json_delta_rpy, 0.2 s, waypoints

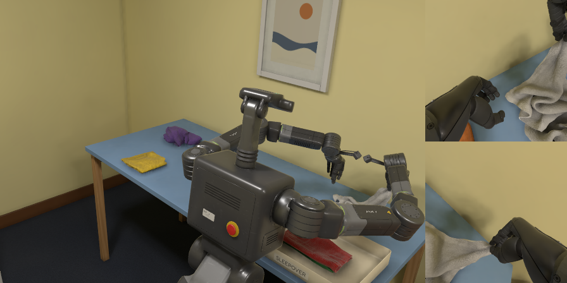R 722 -223 919, 20 3 -98, 96 17 21, 0, tips 15 38 124, 21 50 126, 4 48 124, -12 47 121, -28 49 109. L 645 -21 903, -1 0 -100, -98 -19 0, 33, tips 15 -24 124, 21 -72 125, 4 -72 125, -12 -72 122, -28 -74 109. Base. Camera -838 -694 1721, 67 63 -40, 70 -71 3

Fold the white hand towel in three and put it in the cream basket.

{"right": {"position": {"x": 0.1, "y": 0.1, "z": -0.2}, "thumb": {"thumb_x": 4.0, "thumb_y": 30.7, "thumb_z": -15.1}, "index": {"index_x": -1.9, "index_y": -18.2, "index_z": -8.5}, "middle": {"middle_x": 0.4, "middle_y": -6.5, "middle_z": -3.4}, "ring": {"ring_x": 0.0, "ring_y": -0.1, "ring_z": 0.0}, "little": {"little_x": 0.1, "little_y": 0.0, "little_z": 0.0}}, "left": {"position": {"x": 19.0, "y": -0.8, "z": -14.3}, "rotation": {"roll": -0.3, "pitch": -0.3, "yaw": 4.0}, "grip": 0.31, "thumb": {"thumb_x": 0.0, "thumb_y": -4.0, "thumb_z": 0.0}, "index": {"index_x": 0.0, "index_y": 2.0, "index_z": 0.0}, "middle": {"middle_x": 0.0, "middle_y": 0.6, "middle_z": 0.7}, "ring": {"ring_x": 0.0, "ring_y": 0.1, "ring_z": 0.0}, "little": {"little_x": 0.1, "little_y": 0.2, "little_z": 0.0}}}
